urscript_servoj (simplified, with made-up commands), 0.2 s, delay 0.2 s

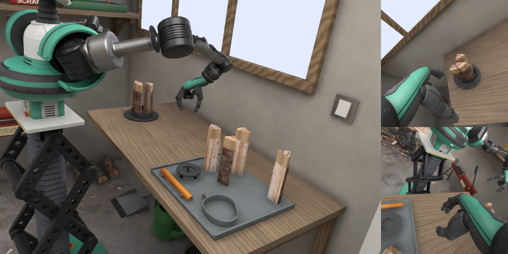R joints -59 136 42 78 153 -85 -116, 444 -256 246, -1 0 -100, -62 78 1, 42, tips 15 18 125, 24 75 126, 7 75 125, -10 40 66, -21 39 60. L joints 110 92 -100 131 68 -71 49, 410 319 296, 0 0 -100, -99 -11 0, 96, tips 15 12 123, 23 -106 124, 6 -106 125, -10 -40 66, -21 -39 60. Torso joints 374. Base. Camera -339 -1119 643, 63 68 -38, 76 -65 11
right: servoj([-1.0352, 2.3808, 0.7289, 1.3656, 2.6671, -1.4830, -2.0183])
right: rq_move(144)
right: set_thumb([0.015, 0.018, 0.125])
right: set_index([0.024, 0.075, 0.126])
right: set_middle([0.007, 0.075, 0.125])
right: set_ring([-0.010, 0.040, 0.066])
right: set_little([-0.021, 0.039, 0.060])
left: servoj([1.9159, 1.6002, -1.7526, 2.2886, 1.1837, -1.2396, 0.8569])
left: rq_move(0)
left: set_thumb([0.015, 0.012, 0.123])
left: set_index([0.023, -0.106, 0.124])
left: set_middle([0.006, -0.106, 0.125])
left: set_ring([-0.010, -0.040, 0.066])
left: set_little([-0.021, -0.039, 0.060])
set_torso([0.374])
set_base([0.000, 0.000, 0.0000])

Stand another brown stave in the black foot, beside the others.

right: servoj([-1.0373, 2.3660, 0.7247, 1.3593, 2.6633, -1.4919, -2.0359])
right: set_ring([-0.010, 0.040, 0.065])
right: set_little([-0.021, 0.039, 0.059])
left: servoj([1.9202, 1.5806, -1.7481, 2.3027, 1.1771, -1.2588, 0.8855])
left: set_ring([-0.010, -0.040, 0.067])
set_base([0.001, -0.041, -0.0684])
